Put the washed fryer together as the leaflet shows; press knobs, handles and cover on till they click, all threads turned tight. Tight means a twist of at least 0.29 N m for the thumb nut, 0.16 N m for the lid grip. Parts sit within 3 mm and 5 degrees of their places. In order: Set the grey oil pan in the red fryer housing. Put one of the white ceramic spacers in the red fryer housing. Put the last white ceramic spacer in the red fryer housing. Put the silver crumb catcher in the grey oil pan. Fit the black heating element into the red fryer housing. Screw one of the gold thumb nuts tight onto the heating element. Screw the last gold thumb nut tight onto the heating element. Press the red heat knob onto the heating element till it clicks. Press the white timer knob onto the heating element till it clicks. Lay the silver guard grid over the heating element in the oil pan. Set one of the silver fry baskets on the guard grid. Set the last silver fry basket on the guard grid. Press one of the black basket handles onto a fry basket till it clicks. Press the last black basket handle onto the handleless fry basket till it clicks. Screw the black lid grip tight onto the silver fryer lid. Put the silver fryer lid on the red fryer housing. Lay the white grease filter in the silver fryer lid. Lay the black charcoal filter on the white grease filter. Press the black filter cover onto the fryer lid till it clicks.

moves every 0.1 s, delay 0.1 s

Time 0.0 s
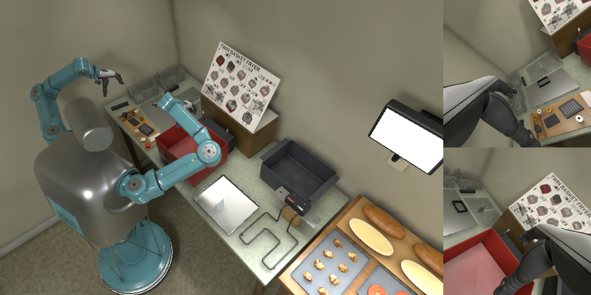C552 R457757501500600500555500584096t515488623i521606624m504606625e489730427 L359752552500600500446500416096t515512623i521394624m504394625e282740526

hold
R496501500500499503500
R490502500501499508500
R480503500501498515500
R470503500501497522500
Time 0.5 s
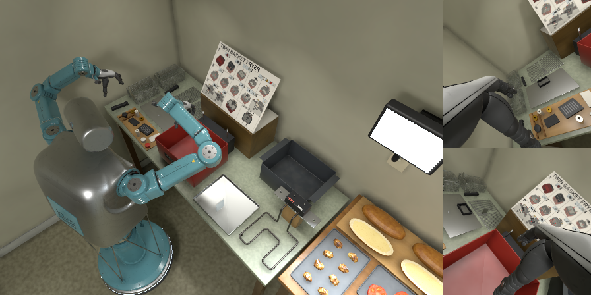C552 R454758502492600501553504585096t515488623i521606624m504606625e489731427 L359752552500600500446500416096t515512623i521394624m504394625e282740526

R465500499501497527500
R464495498501497530500
R465490497501498530500
R467486496500499530500
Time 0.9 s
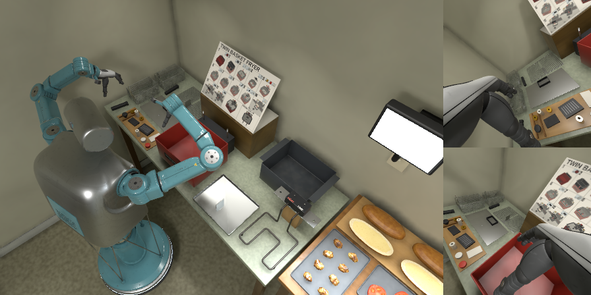C552 R437756501454589501544522587096t515488623i521606624m504606625e490737426 L359752552500600500446500416096t515512623i521394624m504394625e282740526

R470483495499500530500
R473479495499501530500
R476475495499501530500
R479472496498501530500
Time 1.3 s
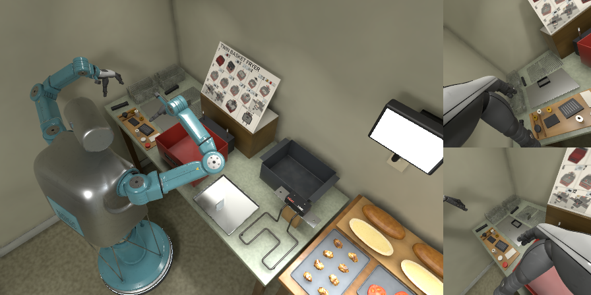C552 R423747499421561501531539587096t515488623i521606624m504606625e491744425 L359752552500600500446500416096t515512623i521394624m504394625e282740526

R483469496498502530500
R487467496497503529500
R492466496496503529500
R496465497496502529500e501511495
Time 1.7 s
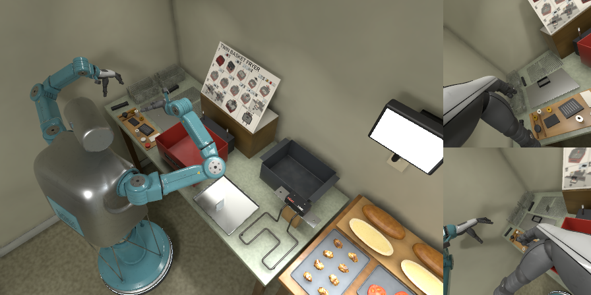C552 R416732497403522503514552584096t515488623i521606624m504606625e492750424 L359752552500600500446500416096t515512623i521394624m504394625e282740526

R500464498496503530500
R504464499495503529500
R508464499494503529500
R512464500494503529500
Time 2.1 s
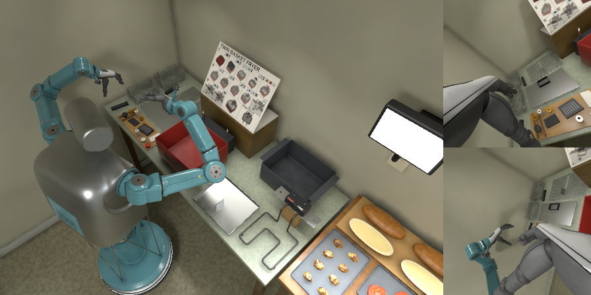C552 R417715497402480507493559580096t515488623i521606624m504606625e492755422 L359752552500600500446500416096t515512623i521394624m504394625e282740526

R517466500494504529500
R521468501493504529500
R524470502493503529500
R527472503493503528500
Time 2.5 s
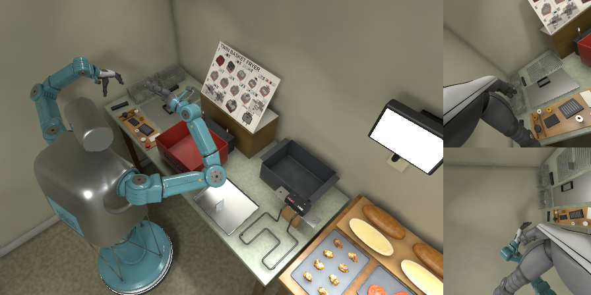C552 R425699497420442516472560575096t515488623i521606624m504606625e492759420 L359752552500600500446500416096t515512623i521394624m504394625e282740526

R531475503492503528500
R533477503492503528500
R535481504492503528500
R537484505491503528500
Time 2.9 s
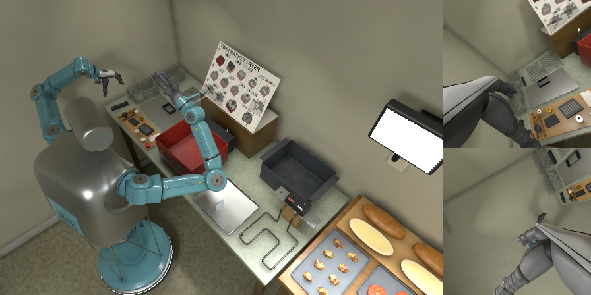C552 R440688499450417526452552571096t515488623i521606624m504606625e492761417 L359752552500600500446500416096t515512623i521394624m504394625e282740526

R529490504493503521500
R514495501497502510500
hold
hold
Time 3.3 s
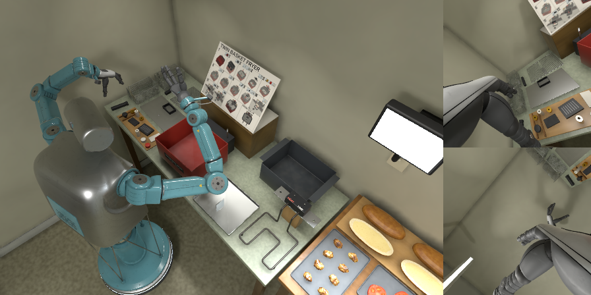C552 R450684500473410534442544569096t515488623i521606624m504606625e494760412 L359752552500600500446500416096t515512623i521394624m504394625e282740526

hold
hold
R516498502496501511500
R534496504492502523500
R542497505491502528500
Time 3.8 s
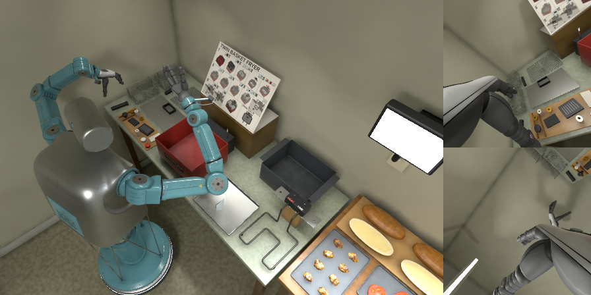C552 R455683501483409538438540568096t515488623i521606624m504606625e494760411 L359752552500600500446500416096t515512623i521394624m504394625e282740526

R542501505491503528500
R541506504490503528500
R541509503490503528500
R540513503489502528500
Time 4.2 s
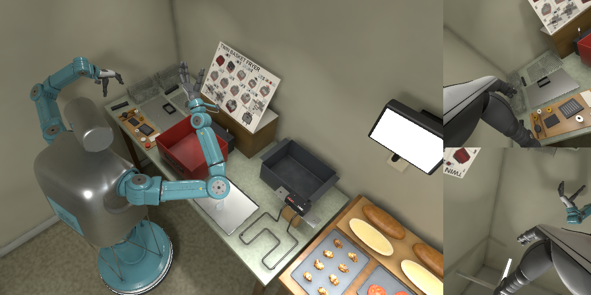C552 R474684503521416550428521566096t515488623i521606624m504606625e496754403 L359752552500600500446500416096t515512623i521394624m504394625e282740526

R539517503489502527500
R537521502489503527500
R535524501489503527500
R532527500489502527500
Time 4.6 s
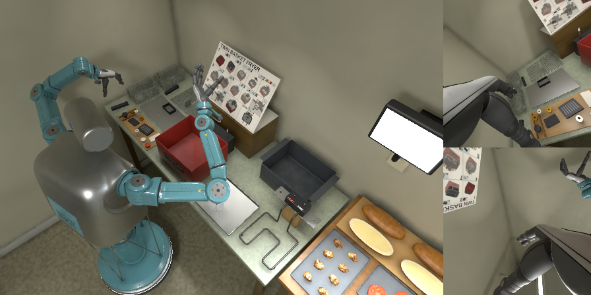C552 R492693505553440560426501567096t515488623i521606624m504606625e497748395 L359752552500600500446500416096t515512623i521394624m504394625e282740526

R529530499488502527500
R526533497488502527500
R523535495488502527500
R519537494487502527500
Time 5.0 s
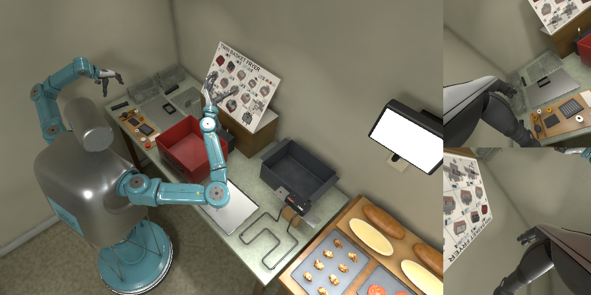C552 R505708504572476565431484570096t515488623i521606624m504606625e497743388 L359752552500600500446500416096t515512623i521394624m504394625e282740526

R516538493487503527500
R512539491487503527500
R508540489486502527500
R503540486486502526500
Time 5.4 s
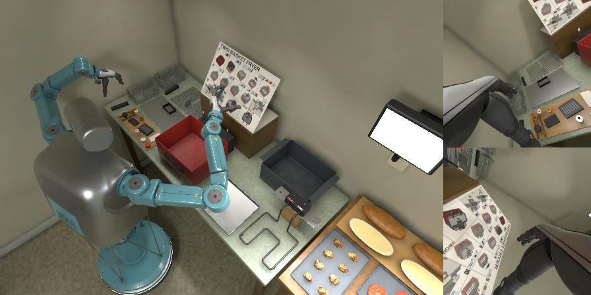C552 R511726500576517563443472577096t515488623i521606624m504606625e496741383 L359752552500600500446500416096t515512623i521394624m504394625e282740526

R500540484486502526500
R496539482485502526500
R492538480484501526500
R488536478483501525500
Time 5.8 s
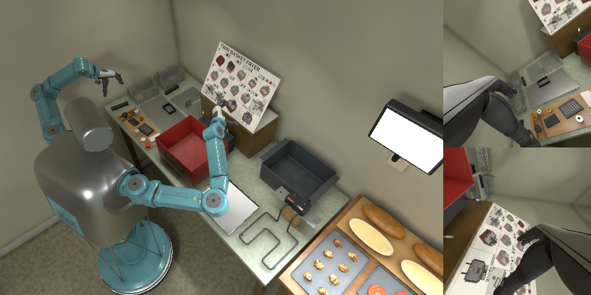C552 R510744493563557553456470585096t515488623i521606624m504606625e495740378 L359752552500600500446500416096t515512623i521394624m504394625e282740526

R485534475483501525500
R482532472483501524500
R479529470482501524500
R477525467481500523500
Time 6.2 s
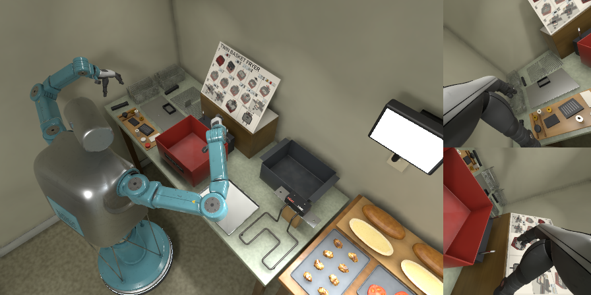C552 R502759481538586534467478592096t515488623i521606624m504606625e494740374 L359752552500600500446500416096t515512623i521394624m504394625e282740526

R475522465480500523500
R474518462479499522500
R475514463480499520500
R484508476488499512500
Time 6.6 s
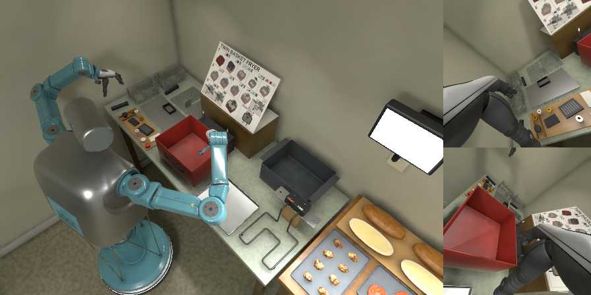C552 R490769465508599508471495596096t515488623i521606624m504606625e493741371 L359752552500600500446500416096t515512623i521394624m504394625e282740526

R494503491495500505500
hold
hold
hold
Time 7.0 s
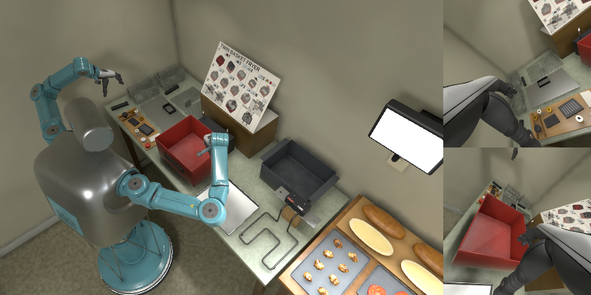C552 R487770460500600500471500596096t515488623i521606624m504606625e492741369 L359752552500600500446500416096t515512623i521394624m504394625e282740526

hold
R494499505501500500500t500505501i500495501m500494500 L499499499500504500500t500495501i500505501m500506500
R485498509502501500500t500511501i500489501m500489500 L498499499500509500500t500489501i500511501m500511500
R472499516502503500500t500511501i500488501m500488500 L496498498500517500500t500489501i500512501m500512500
R462501522503504501500t500513500i500488500m500488500e505495516 L495498496500523500500t500488500i500512500m500512500
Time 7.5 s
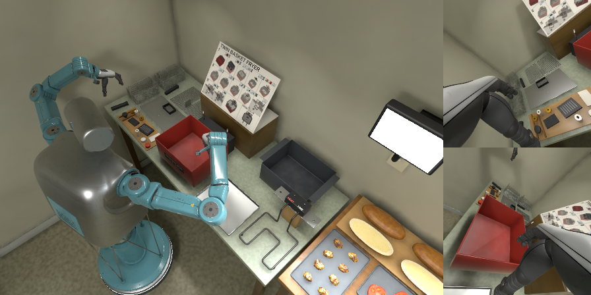C552 R484770462500600501471499596092t515493624i521600625m504601625e493741371 L358751551500600500441500420092t515507624i521400625m504399625e281740526

R457505525504504501500t500512500i500489500m500488500e505494521 L494498496500526500500t500488500i500511500m500512500
R456508526504505501500t500512500i500489500m500488500e506495525 L494498496500527500500t500488500i500511500m500512500
R456511526504505501500t500512500i500489500m500488500 L494499496500528500500t500487500i500511500m500512500
R457512526505505501500t500506500i500497500m500499500 L494499496500528500500t500495500i500502500m500501500
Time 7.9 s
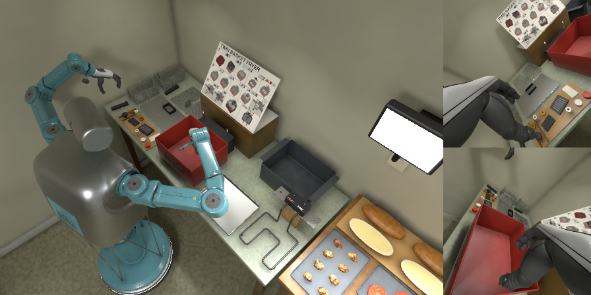C552 R467772472499600506478494597062t515508624i521585626m504586625e495739379 L356750550500600500416500446062t515492624i521415626m504414625e277741523

R458516524505504501500t501523496i500487498m500494498 L493499496500527500500t501479497i500513498m500506499
R462518521504504502500t500501500i500497500m500496500 L494500496500525500500t500499500i500504500m500504500
R476513513t500509499i500492499m500494499 L496500498500516500500t500498500i500504500
Rt499492502i500503501m500499501 L499500499t500495500i500504500m500502500
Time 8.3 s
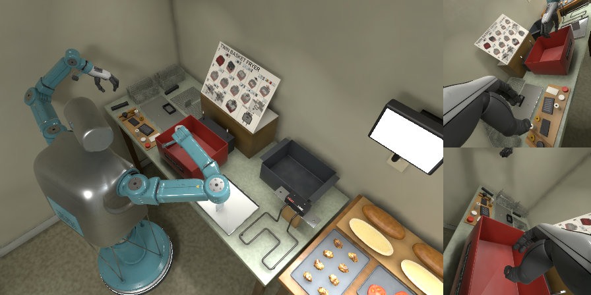C552 R450778483499599512484488598036t516525623i521574625m504578624e497740395 L353750548500600500402500483038t516477623i521426625m504422625e276743522

Lt500501500i500499500m500502500
Rt500494501 L500500499500500500500i500499500m500501500
hold
hold
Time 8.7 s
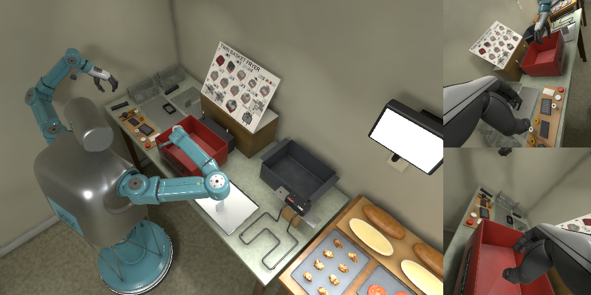C552 R448779484498599512485488598044t515518625i521576626m504577625e497740397 L353750547500600500401500488039t515479624i521426625m504424625e276743523

B500500499
B499501492
B498502480
B496504466
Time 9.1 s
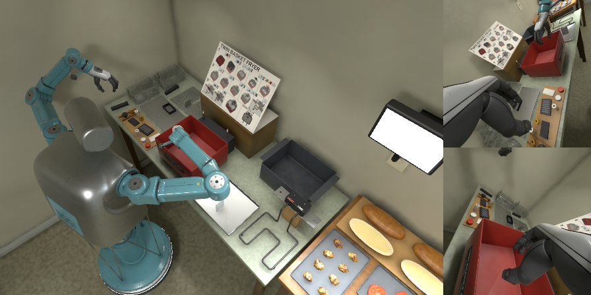C552 R448779483498599512486488598045t515517625i521576626m504577625e497740395 L354750548500600500401500489041t515481624i521425625m504424625e277743523

R500500500 B494506453
B493508442
L500500500 B493509434
B492509429
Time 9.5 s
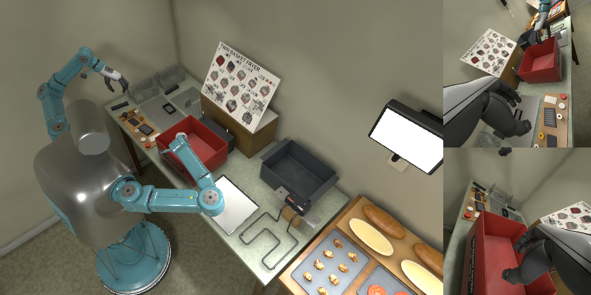C552 R454779470500599512499488599045t515516625i521576626m504577625e490740377 L369750547500600500400500502041t515481624i521425625m504424625e290743533

B492509427
B492509429
B492508433
B493507441
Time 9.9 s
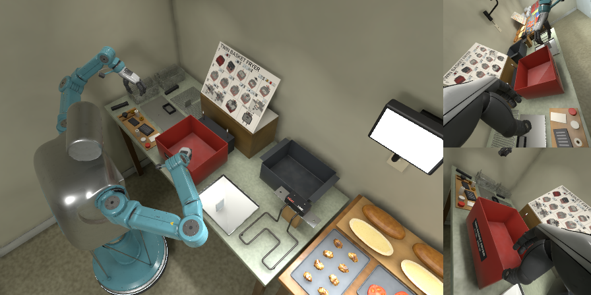C552 R459779448502599512521487597045t515516625i521576626m504577625e474740349 L393750541500600500403500524041t515481624i521425625m504424625e313743545

B495506451
B496505463
B497503476
hold
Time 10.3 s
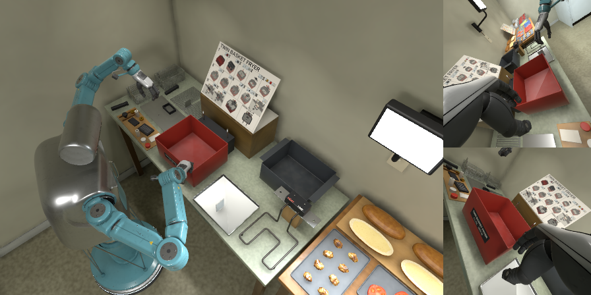C552 R460779432504599512536487593045t515516625i521576626m504577625e459740331 L409750534500600500408500539041t515481624i521425625m504424625e330743550

hold
hold
hold
hold
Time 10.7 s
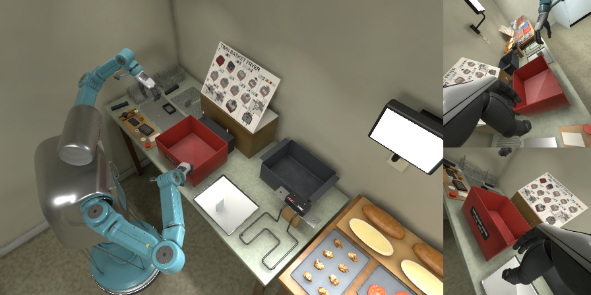C552 R460779430504599512537488592045t515516625i521576626m504577625e458740330 L411750533500600500408500540041t515481624i521425625m504424625e332743550

R496499507501501500500
R491498516501502500500
R484499528502503499500
R478500538503504498500
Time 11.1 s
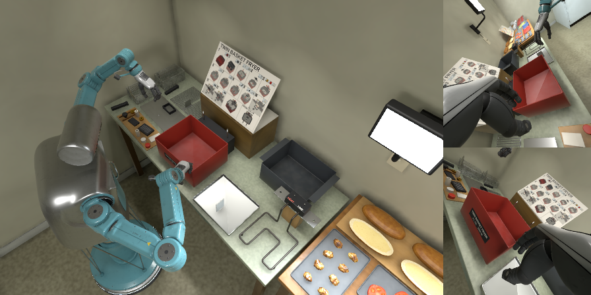C552 R458779433505599512538487591045t515516625i521576626m504577625e460740333 L411750533500600500408500540041t515481624i521425625m504424625e332743550

R475504543504504498500
R474508545504504498500e514503559
R474510545504505498500e509504563
R474511544504505498500e504507562
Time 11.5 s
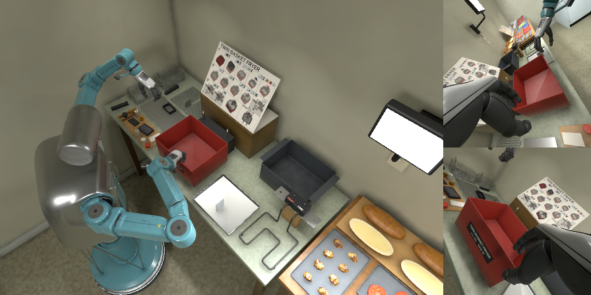C552 R448780451508598517543482588045t515516625i521576626m504577625e467741355 L411750533500600500408500540041t515481624i521425625m504424625e332743550

R475516542503504499500e498513560
R478519537503504499500e494515552
R487514523
R495505508
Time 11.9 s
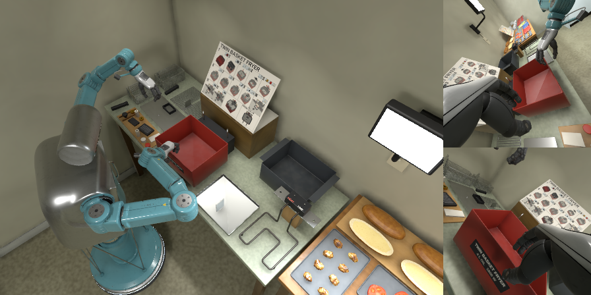C552 R438787469511597520549477584045t515516625i521576626m504577625e467745380 L411750533500600500408500540041t515481624i521425625m504424625e332743550

hold
hold
R501503500
R501507500
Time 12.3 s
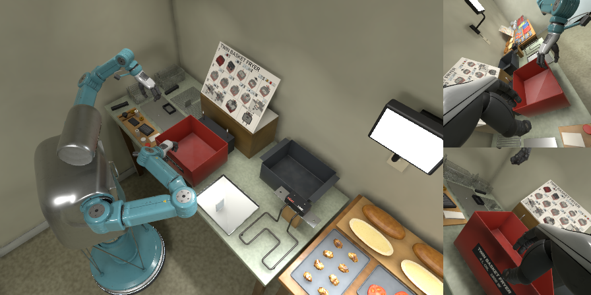C552 R437788471512597521549476584045t515516625i521576626m504577625e466746383 L411750533500600500408500540041t515481624i521425625m504424625e332743550

R501513500
R500518500501500499500
R499520499
R498517498
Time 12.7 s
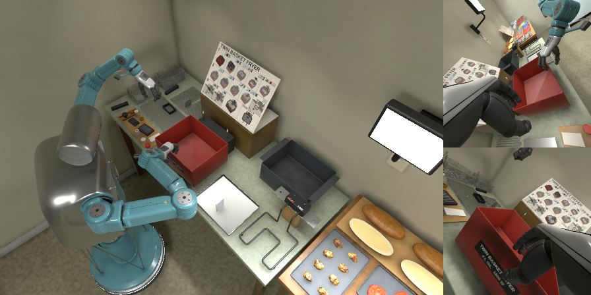C552 R437793471512597521549475584045t515516625i521576626m504577625e466750383 L411750533500600500408500540041t515481624i521425625m504424625e332743550

R497510496
R495504494
R494501494
R493500494
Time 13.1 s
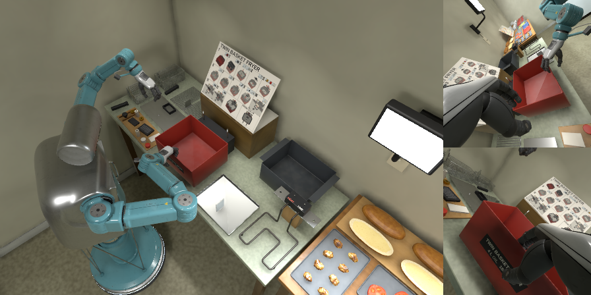C552 R436798469513597522549475583046t515516625i521579626m504577625e466754382 L411750533500600500408500540041t515481624i521425625m504424625e332743550

R494500495i500495499
Ri500492499e501496501
Ri500490499m500497499
Ri501488499m500496499
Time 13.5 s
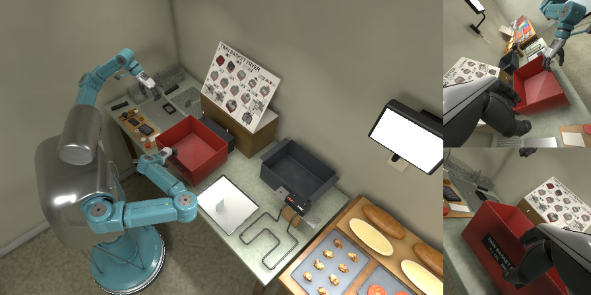C552 R435798468513597522550475583051t515516625i521584625m504580626e466754382 L411750533500600500408500540041t515481624i521425625m504424625e332743550

Ri501487499m500495499
Ri501486499
Ri500485499m500494500
Ri500484498m500494499
Ri500483498
R495500497i500483498
Ri500482498m500494499
R494500496i500481498
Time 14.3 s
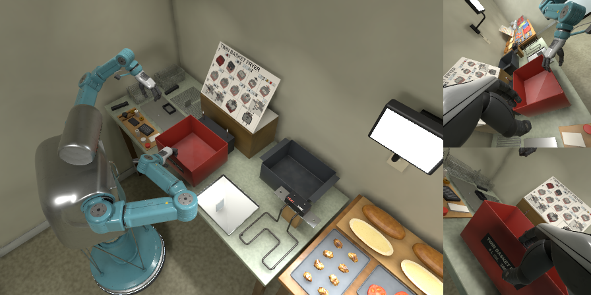C552 R436798469513597522550475583048t515516625i521581626m504577625e466753382 L411750533500600500408500540041t515481624i521425625m504424625e332743550

R493500495
R492500493i500480497
R491500492
Ri499478496
R491500493i499477496m501494498
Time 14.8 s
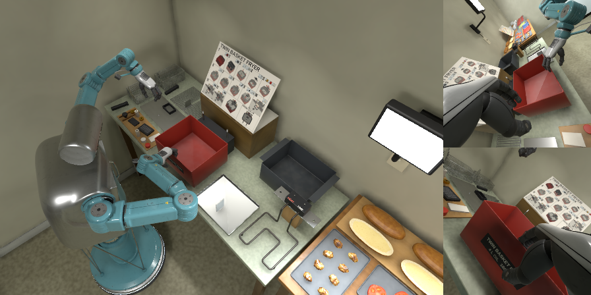C552 R435798468513597522550475583048t515516625i521581626m504578626e466753382 L411750533500600500408500540041t515481624i521425625m504424625e332743550

hold
Ri500476495
hold
Ri500477495
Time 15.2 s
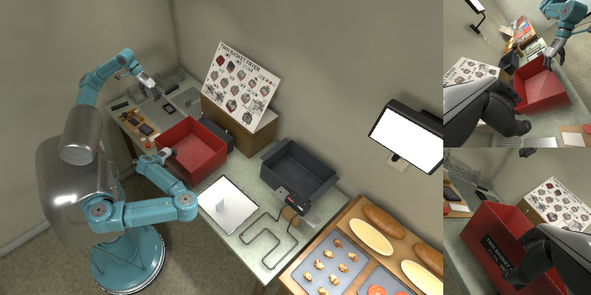C552 R435798467513597522550475583046t515516625i521579626m504576625e466753382 L411750533500600500408500540041t515481624i521425625m504424625e332743550

Ri500477495
Rm500497499
hold
hold
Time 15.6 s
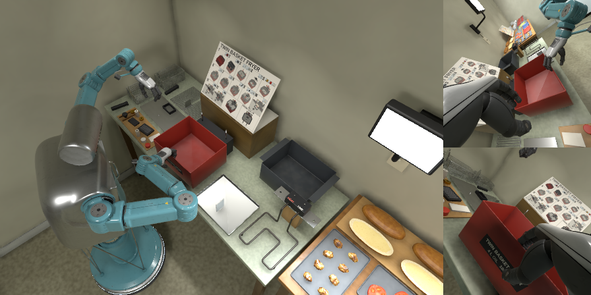C552 R435798467513597522550475583044t515516625i521576625m505574625e466753382 L411750533500600500408500540041t515481624i521425625m504424625e332743550

Rm499499500
R495501497m499500500
R496501499m500501501
R499500501i499482495m500503501
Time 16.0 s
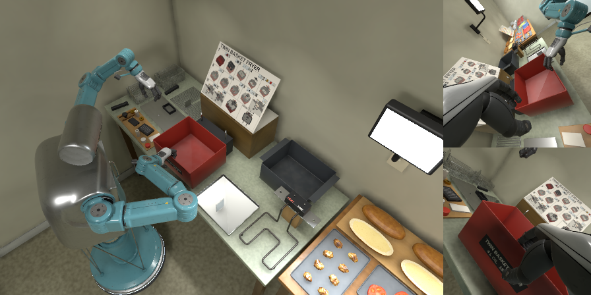C552 R434798467513597522550474583042t515516625i521574625m504573624e466753382 L411750533500600500408500540041t515481624i521425625m504424625e332743550

R501495503
R503489504i500487496
R502478503i500491497m500501500
R500471501i500496499
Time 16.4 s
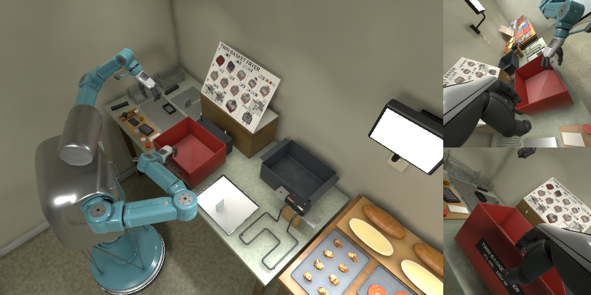C552 R436795469513597521549475583039t515516625i521564623m504576625e466752382 L411750533500600500408500540041t515481624i521425625m504424625e332743550

R499479500i500500501
R500491500i500510503
Ri500514503
Ri500512502
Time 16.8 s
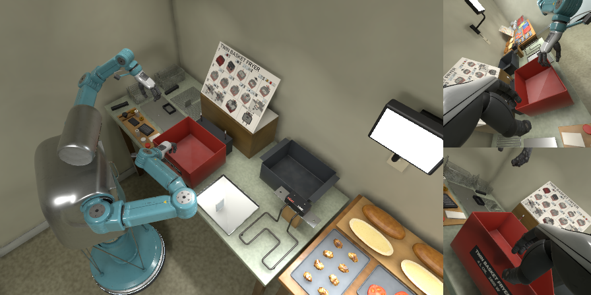C552 R436788469513597522549475584040t515517625i521567624m504577625e466748382 L411750533500600500408500540041t515481624i521425625m504424625e332743550

R501499499t500505500i500499501m500497500
R505495496501502501500t500507499i500496500m500495500e501495493
R511491491503505502500t500507500i500495500m500495500e502494486
R522488482506509503500t500506500i500496500m500495500
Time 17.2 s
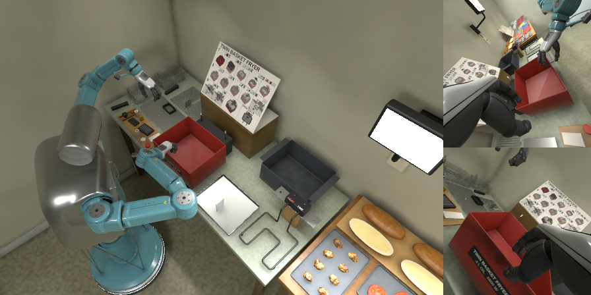C552 R437786468512597522551474582036t515521624i521570625m504573625e466747381 L411750533500600500408500540041t515481624i521425625m504424625e332743550

R532489473508513504500m500495500
R538492467510516505500t501512497i500492498m500496499
R539497466511517504500t500501500i500499500m500498500e498510448
R539500466511517503500i500501500e494509449
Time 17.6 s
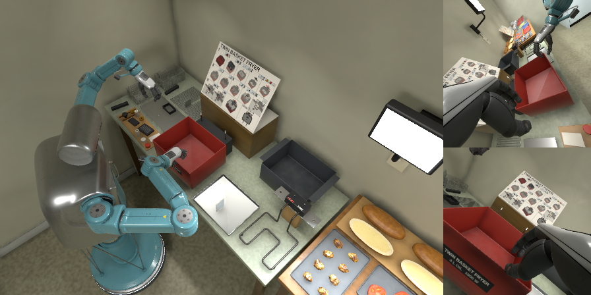C552 R451782457512594532567468567021t516530624i521564625m504568625e468748365 L411750533500600500408500540041t515481624i521425625m504424625e332743550

R538502466511516502500e490510450
R538507466511516501500e487514453
R535516469511515501500e484518459
R529529475509513500500e485521468
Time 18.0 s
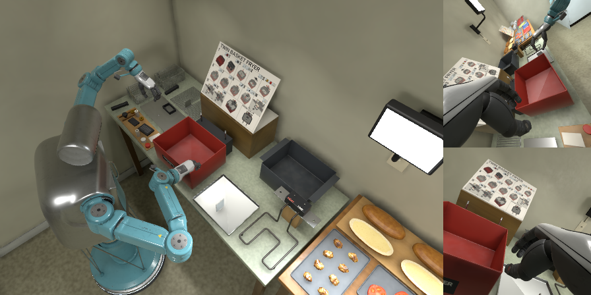C552 R467784443518588544582461543026t515526625i521567625m504568625e464753344 L411750533500600500408500540041t515481624i521425625m504424625e332743550

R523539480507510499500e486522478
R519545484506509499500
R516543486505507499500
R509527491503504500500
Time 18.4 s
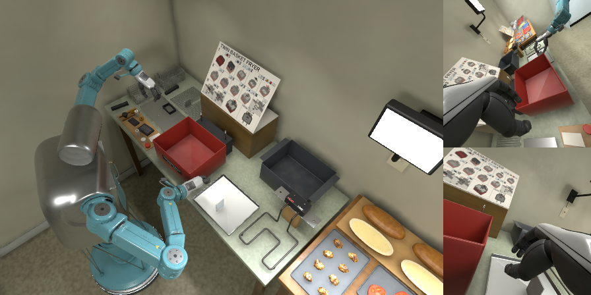C552 R477801434526583550587457526026t515526625i521567625m504568625e457762333 L411750533500600500408500540041t515481624i521425625m504424625e332743550

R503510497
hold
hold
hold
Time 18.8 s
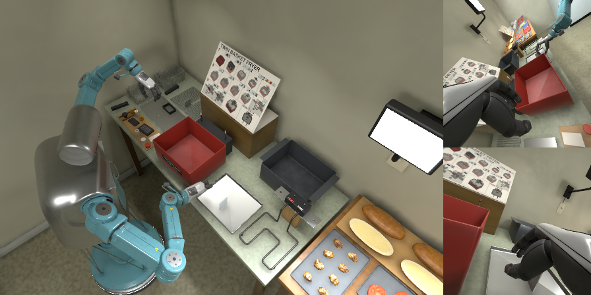C552 R478805433527582551587457524026t515526625i521567625m504568625e455766331 L411750533500600500408500540041t515481624i521425625m504424625e332743550

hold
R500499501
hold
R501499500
